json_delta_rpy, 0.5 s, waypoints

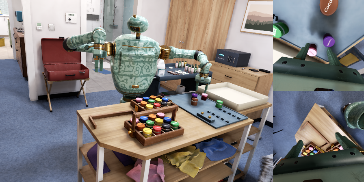R 471 -330 274, 20 1 -98, -93 31 -19, 110. L 356 487 100, -10 11 -99, -76 -65 0, 59. Base. Camera 1723 -439 617, -90 26 -35, 24 97 10

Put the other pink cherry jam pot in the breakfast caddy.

{"right": {"position": {"x": 0.3, "y": -0.3, "z": -0.2}}, "left": {"position": {"x": -25.7, "y": 60.8, "z": -7.5}, "rotation": {"roll": 0.2, "pitch": 0.4, "yaw": -18.8}}}
